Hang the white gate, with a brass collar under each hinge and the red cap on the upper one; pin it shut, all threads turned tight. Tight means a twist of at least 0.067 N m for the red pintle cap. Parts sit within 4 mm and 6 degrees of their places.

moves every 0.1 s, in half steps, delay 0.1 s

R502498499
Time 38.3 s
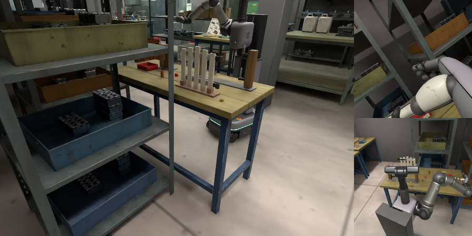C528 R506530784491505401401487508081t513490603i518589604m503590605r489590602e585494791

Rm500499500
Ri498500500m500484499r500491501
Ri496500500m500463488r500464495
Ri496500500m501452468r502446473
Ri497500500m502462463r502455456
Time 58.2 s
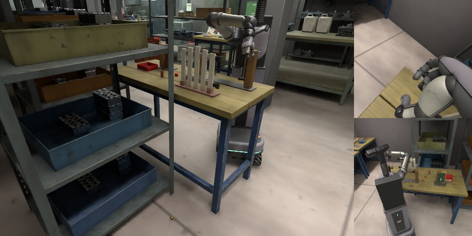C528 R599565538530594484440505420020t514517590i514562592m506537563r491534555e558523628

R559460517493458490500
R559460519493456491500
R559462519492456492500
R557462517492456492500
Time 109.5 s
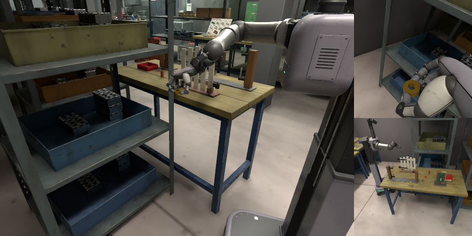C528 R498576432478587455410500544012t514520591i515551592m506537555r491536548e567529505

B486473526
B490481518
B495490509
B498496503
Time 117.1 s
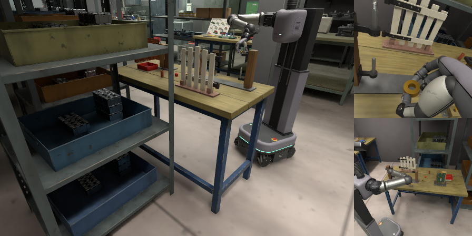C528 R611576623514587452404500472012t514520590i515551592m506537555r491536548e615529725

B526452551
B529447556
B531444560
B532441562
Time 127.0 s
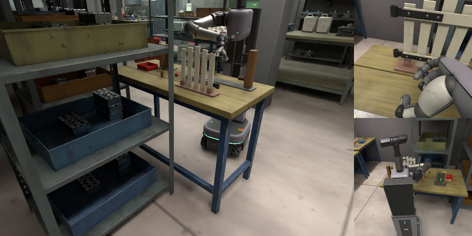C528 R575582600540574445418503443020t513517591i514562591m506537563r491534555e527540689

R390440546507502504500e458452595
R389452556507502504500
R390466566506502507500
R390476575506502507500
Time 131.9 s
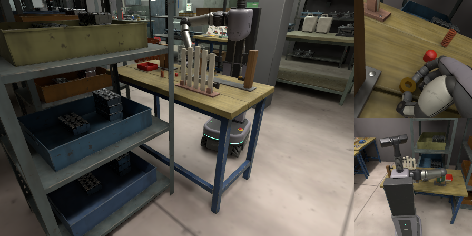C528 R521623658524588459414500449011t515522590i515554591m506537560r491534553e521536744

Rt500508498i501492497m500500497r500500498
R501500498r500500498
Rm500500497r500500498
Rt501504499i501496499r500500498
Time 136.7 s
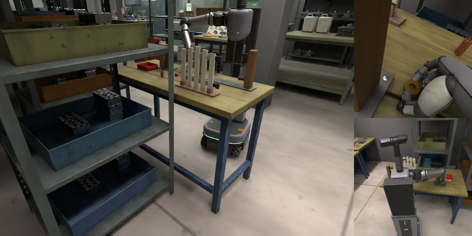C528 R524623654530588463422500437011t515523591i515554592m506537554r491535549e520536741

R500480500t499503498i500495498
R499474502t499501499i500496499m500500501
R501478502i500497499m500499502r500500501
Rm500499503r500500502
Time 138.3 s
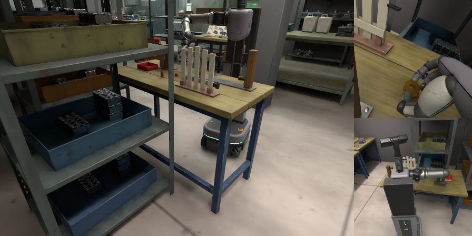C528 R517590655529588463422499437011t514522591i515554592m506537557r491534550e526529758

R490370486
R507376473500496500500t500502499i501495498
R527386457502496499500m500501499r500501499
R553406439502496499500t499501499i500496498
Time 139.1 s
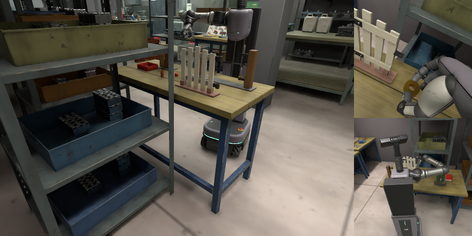C528 R525555642532588465425500433011t514522590i515554592m506537556r491535549e522523748

R607498416498498501500t501502499i501495498m500500499r500500499e479476388
R607498416498496501500t500503499e487474381
R607498416i501494498m500500498r500500498e496478374
R605498416t500504498i501494497m500500498r500501498
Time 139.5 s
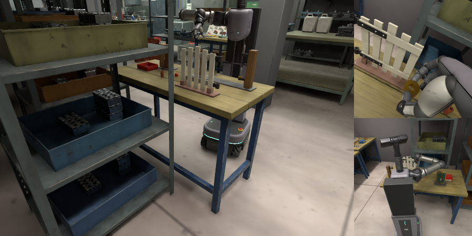C528 R542554628532588465427500432011t515522591i515554592m506537556r491535550e518519729

R608500418500498500500m500500498
R608500418
R608500418500496500500m500500499r500500499
R608498420
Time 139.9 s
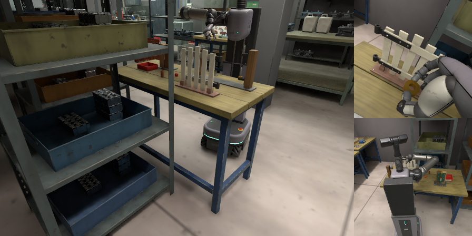C528 R560554613532588466428500431011t515523591i515554592m506537554r491536548e520514707

R611498423e555490385
R615498430498498501500e563494391
R620498439498496501500e571496397
R624498453e574494408
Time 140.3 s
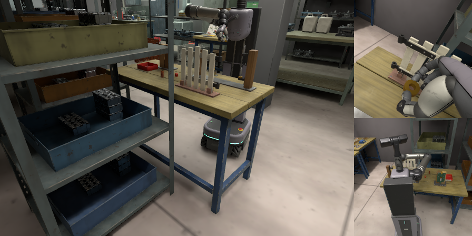C528 R578554600533588467429500430011t515523591i515554592m506537553r491536547e529512686

R622498468e573494421
R589498483500498500500
R548498493
Rt499501499i501495498
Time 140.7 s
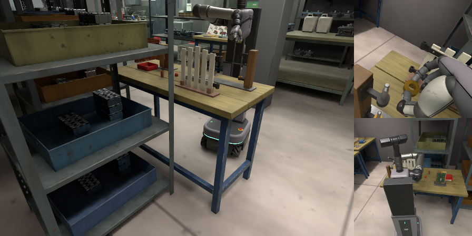C528 R598554593533588467430500429011t515523591i515554592m506537553r491536547e541511672

Rt499500499i501496498m500500501r500500501
Rm500500502r500499502
Rm500500503r500499503
R506500498i500497499
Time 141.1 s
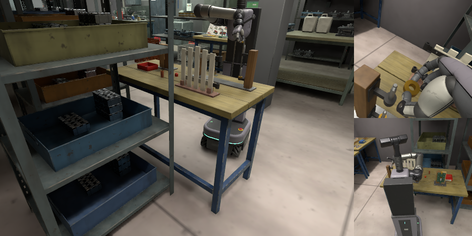C528 R600554593534588467430500428011t514522590i515554592m506537554r491536548e542511671

R512502490
R518504484
R524504481501500502500
R524504483
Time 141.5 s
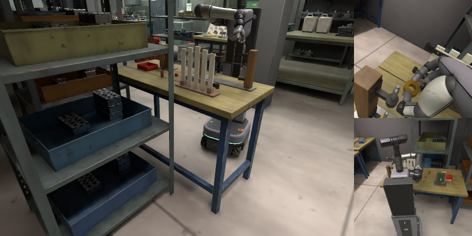C528 R601554591534588467430500428012t514522590i515554592m506537556r491535550e543511670

R519504486
R512506492
R507508496
R502508499
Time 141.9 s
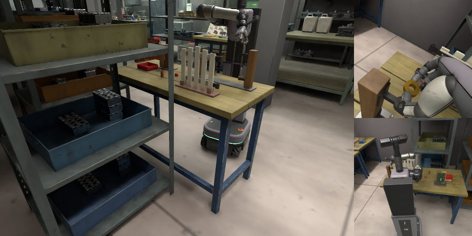C528 R604555588533589468430500428012t514522590i515554592m506537556r491535550e547511667

R500510500
R501510502
R502510501
R502516501
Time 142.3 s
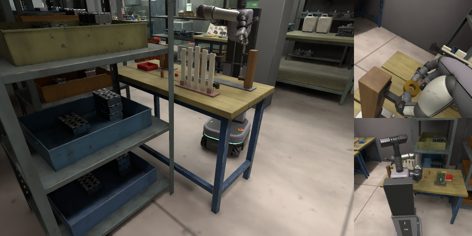C528 R604557588533589467430500428012t514522590i515554592m506537556r491535550e547512667

R502524501
R501534502
R501540502
R502538501
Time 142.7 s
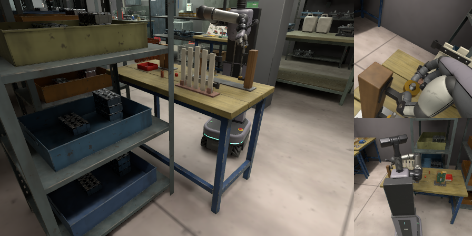C528 R604561588533589467430500428012t514522590i515554592m506537556r491535550e547514666

R502534501
R502526501
R502520501
R502514499
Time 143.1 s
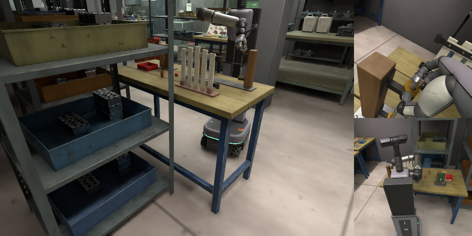C528 R604567588533589467430500428012t514522590i515554592m506537556r491535550e547517665

hold
hold
R501498502
hold
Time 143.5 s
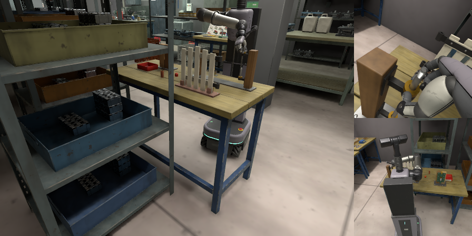C528 R604569588533589467430500428012t514522590i515554592m506537556r491535550e547517665

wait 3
R502498501
hold
hold
Rt500501500i500498499
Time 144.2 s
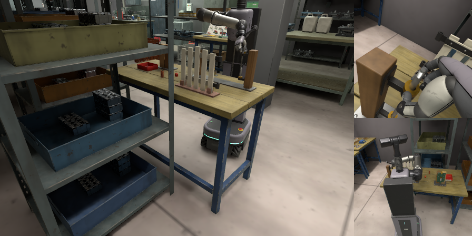C528 R604569588533589467430500428012t514522590i515554592m506537556r491535550e547517665

Rt499500500i500499500
Rt500498500i500502500
Rt500497500i500503500
Rt500496500i500504500
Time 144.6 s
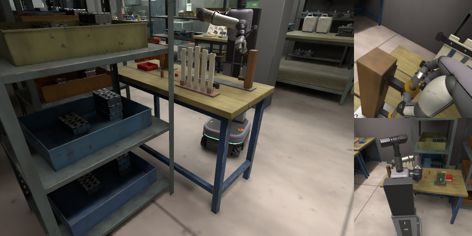C528 R604569588533589467430500428013t514521591i514555592m506537556r491535550e547517665

Rt499495500i499506500m500500502r500500501
R501498502t500498500m500499504r500499503
Rm500499504r500499504e498506501
Rt500501500m500500504r500499504
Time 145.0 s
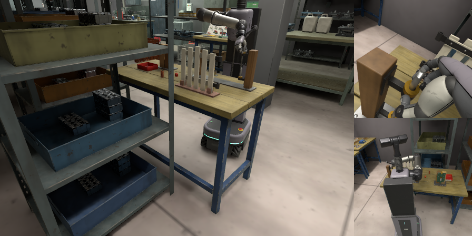C528 R604569588533589467430500428020t514516591i514561592m506537559r491534552e547517665

hold
R497496505
R491490511r500500501
R483480519
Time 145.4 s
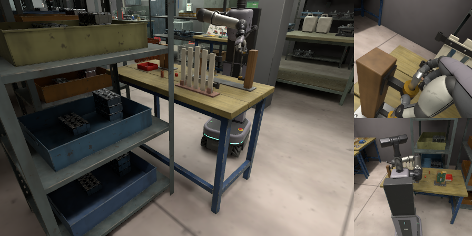C528 R604568589533589467430500428020t514517591i514561592m506537562r491534555e547518666

R475474528
R468468534
R459464541
R465466537
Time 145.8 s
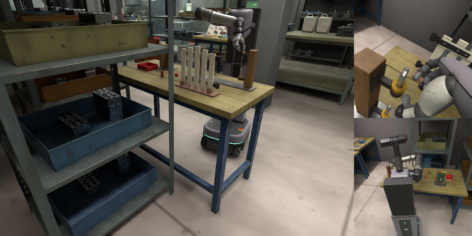C528 R600565593533589467430500428020t514517591i514562592m506537562r491534555e542515669

R478478525
hold
hold
hold
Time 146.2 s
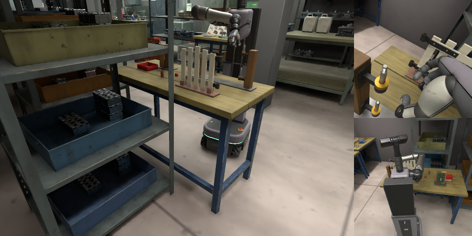C528 R595561597533588467430500428020t514517591i514562592m506537562r491534555e538513674

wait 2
Rt500499501i500501501m499499501
Rt500496507i500507508m499500511
Rt501486513i501517513m498511529
Rt500477512i504523511m499537540
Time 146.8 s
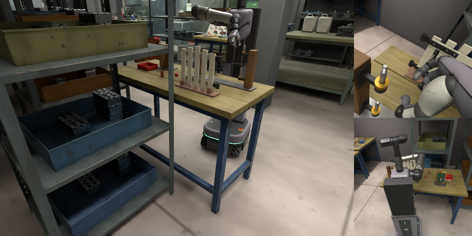C528 R595561597533589467430500428021t514516592i513563594m505536564r491534555e538513674

Rt500477506i506519504m500549532
Rt499485501i505508501m501539516
Rt499493499i503504499m502523502
Rm501511500
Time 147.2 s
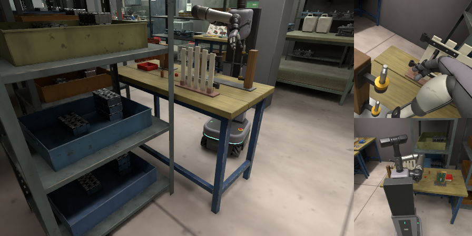C528 R595561597533589467430500428078t514492604i518587605m504579606r491534555e538513674

hold
Rm500503500
R484488494t500508501i500489501m500489500
R453468482502500501500t500511501i500485501e483496519
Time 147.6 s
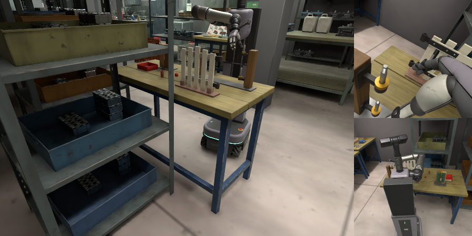C528 R595561597533589467430500428081t513490603i519589604m505590605r491534555e538513674

R423454470t500513501i500486501m500489500
R404450463503500503500t500512500i501489500m500489500
R397454460t499512500i501488500m500488500
R395458459503500503500t499513500i500489500m500488500
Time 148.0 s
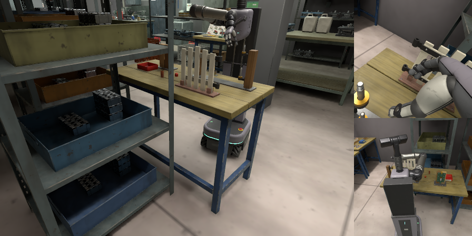C528 R582554592532589469430500428056t513505605i520571606m505574606r491534555e533511680

R394466457t500512500i500495500m500488500
R392474458503500503500t500504500i500495500m500495500
R392482458t500503500m500495500
R390488456501502504500t500500499i500498500m500499500e496512501
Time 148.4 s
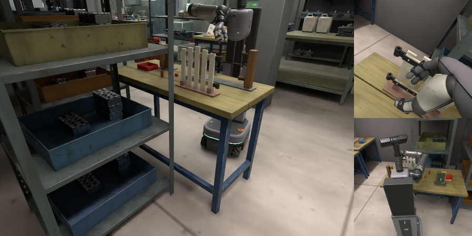C528 R566549586531590470430500428035t513516605i520563606m505562606r491534555e532510682

R390492456501502504500t500506499i499497499m500496499r500500499e500518494
R390496456503500503500t500501500i500499500m500499500r501500500
R390496456503500503500t500504499i500497499m500497499r500500499
R390498456t500499500i500501500m500501500r500500501
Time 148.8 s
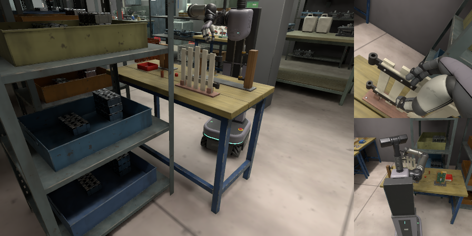C528 R547547579530591472430500428029t513519604i520560605m505560605r492534555e532512682

R411498465501500504500
R446498480t500499501
hold
hold
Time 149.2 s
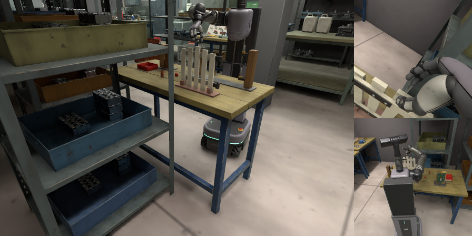C528 R531548572529592473430501428030t512518604i520560605m505560605r492534556e535515677

hold
hold
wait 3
R504498501
hold
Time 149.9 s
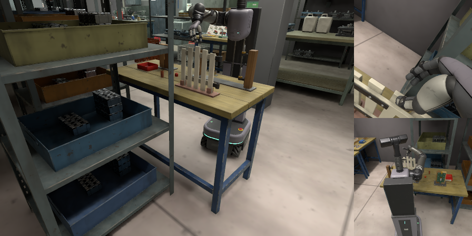C528 R530547572528592473430500428030t512518605i520560605m505560605r492534556e535515677

hold
R504516501
R504534501
R502546501
R502546499
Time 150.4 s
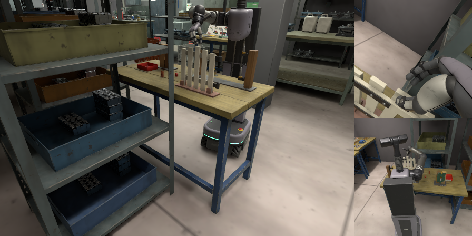C528 R531551572528592473430500428030t512518605i520560605m505560605r492534556e535516677

R502542499
R504536501
R504526501
hold
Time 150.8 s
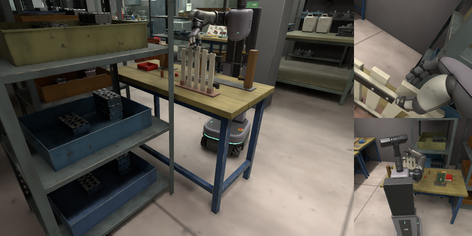C528 R530558572528592473430500428030t512518605i520560605m505560605r492534556e534519677

R502502501
hold
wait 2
Rt500506500i500496500m500495500
hold
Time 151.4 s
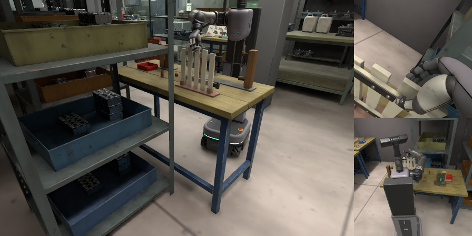C528 R530559572528592473430500428028t512519605i520560605m505560605r492534556e534520677

Rt500506500
Rt500505500i500496500m500495500
Rt500505500i500496500m500495500
Rt500505500
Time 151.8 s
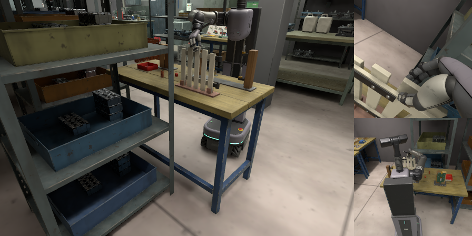C528 R530559572528592473430500428017t513525605i520556605m505554605r492534556e534520677

Rt500505500i500496500m500495500
Rt500505500i500496500m500495500
Rt500505500i500496500m500495500
Rt500500499i500496500m500500499
